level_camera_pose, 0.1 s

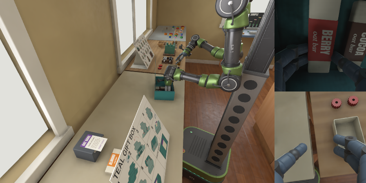R 362 570 1317, -54 82 19, 32 0 95, 46, tips 0 -32 145, 12 31 146, -12 31 147. L 216 680 977, 1 100 8, 10 -8 99, 36, tips 0 26 145, 12 -26 146, -12 -26 146. Base. Camera 1554, -2 57 82, 100 3 0
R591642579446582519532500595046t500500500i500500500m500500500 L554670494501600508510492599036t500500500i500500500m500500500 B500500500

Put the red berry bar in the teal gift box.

L554670494501600508510492599021t500487496i500512496m500512497
